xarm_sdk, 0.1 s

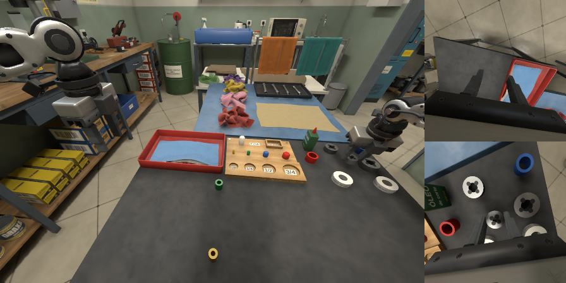R 525 -486 45, 20 -5 -98, -25 -97 0, 37. L 437 253 192, 0 -1 -100, 99 -10 0, 50. Base. Head 0 39. Camera 126 0 437, 78 0 -63, 0 -100 0
right.set_servo_cartesian([525.4, -486.2, 44.9, 179.9, -12.1, -14.3])
right.set_gripper_position(286)
left.set_servo_cartesian([437.1, 252.8, 192.1, -179.9, 0.4, 84.1])
left.set_gripper_position(389)
base.move(0.0, 0.0, 0.0)
head.move(0.0, 39.0)

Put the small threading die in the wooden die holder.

right.set_servo_cartesian([523.4, -468.2, 63.9, 179.9, -12.1, -13.8])
right.set_gripper_position(0)
left.set_servo_cartesian([437.0, 252.9, 192.1, -179.9, 0.4, 84.1])
head.move(0.1, 39.0)
